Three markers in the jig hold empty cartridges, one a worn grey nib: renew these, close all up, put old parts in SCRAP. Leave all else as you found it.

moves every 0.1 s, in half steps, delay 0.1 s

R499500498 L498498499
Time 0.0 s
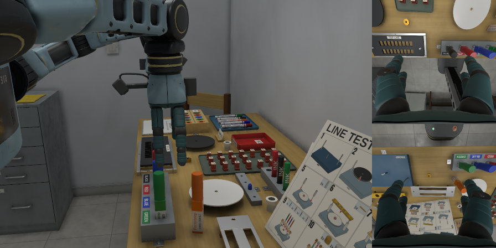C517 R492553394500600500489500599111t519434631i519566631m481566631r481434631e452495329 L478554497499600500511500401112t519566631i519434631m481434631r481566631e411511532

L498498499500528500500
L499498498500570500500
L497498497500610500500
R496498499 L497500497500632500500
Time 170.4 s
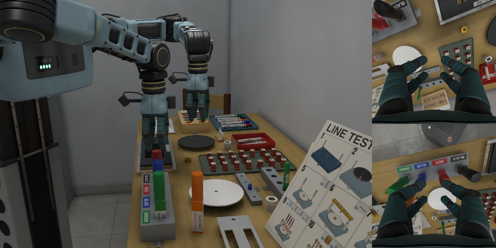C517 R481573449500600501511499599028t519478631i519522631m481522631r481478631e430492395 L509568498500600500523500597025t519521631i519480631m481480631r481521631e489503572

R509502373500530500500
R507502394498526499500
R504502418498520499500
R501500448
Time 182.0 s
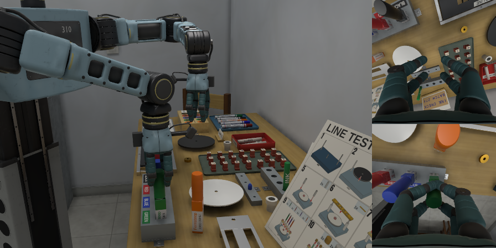C517 R483587426500600500542500409000t519500626i519506630m481501627r481495631e424504385 L509568498500600500523500597025t519521631i519480631m481480631r481521631e489504572

R498498499501342498500
R498498499498342499500i500453444r500547441
R498498499498350499500t499529475i500453445m500459453r500547442
R498498501500388500500t499521485i500460463m500467470r500540461
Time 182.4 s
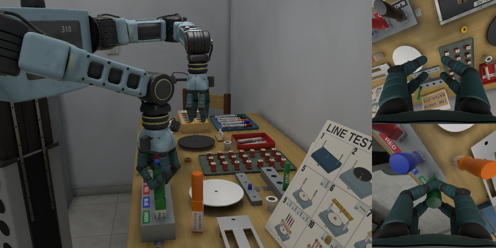C517 R483587426500600500595500469000t519500626i519507631m481501627r481495631e424505385 L509568498500600500523500597025t519521631i519480631m481480631r481521631e489504572

Rt499500499i500484489m500492494r500515488
R496500499t499484505i500508500m500514504r500491499
R496500499t500483504i500511500m500518504r500489499
Rt500486504m500517505
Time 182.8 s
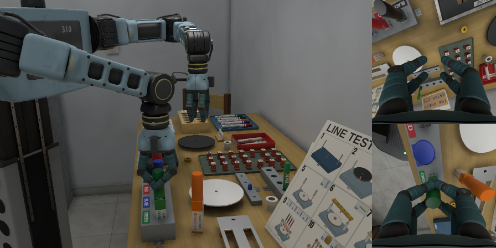C517 R483587427500600500600500497005t519489629i519511630m481508629r481490630e424506385 L509568498500600500523500597025t519521631i519480631m481480631r481521631e489504572

Rt500490502m500512503r500490501
Rt500496501m500505501r500495501
R498498499500508500500t500499500m500501500r500499500
R498498499500546500500t500501500e504496501
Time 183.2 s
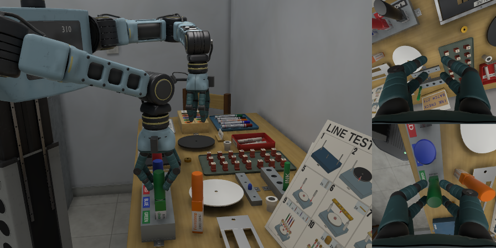C517 R483587426500600500600500497021t519480631i519518631m481519631r481481631e424506385 L509568498500600500523500597025t519521631i519480631m481480631r481521631e489504572

R498498499500592500500r500501500
R496498499500628500500
R496500499500646500500
R496500499500654500500e501494502 Le501498496
